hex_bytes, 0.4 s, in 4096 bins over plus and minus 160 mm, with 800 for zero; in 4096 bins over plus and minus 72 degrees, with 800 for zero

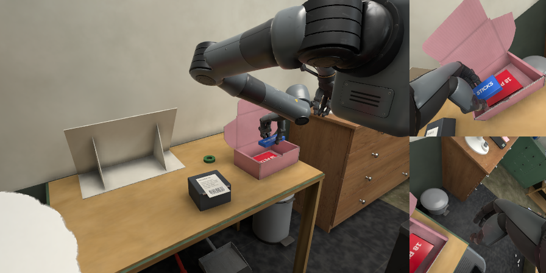R 460 356 996, -28 94 -19, 79 34 51, 26, tips 16 26 124, 25 68 125, 6 68 125, -13 41 66. L 251 429 912, -1 100 2, 55 2 -83, 35, tips 16 -19 124, 26 -70 125, 6 -70 125, -14 -42 56. Base. Camera 592, -1 41 91, 100 3 0

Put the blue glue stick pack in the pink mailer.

800800800800800800BC58008008008008008008008008008008008007E96779508008007F9C9F800800800800800800800800800800800800800800800
